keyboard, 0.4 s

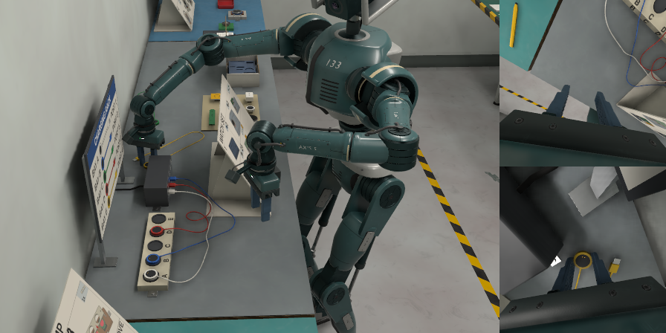R -331 1084 1641, 0 100 -1, -95 0 30, 32. L 29 905 1162, -1 100 -1, -40 0 92, 48. Base. Camera 1951, 0 56 83, 100 0 0

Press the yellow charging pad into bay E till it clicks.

R> d2 r40 s2 e1 x32
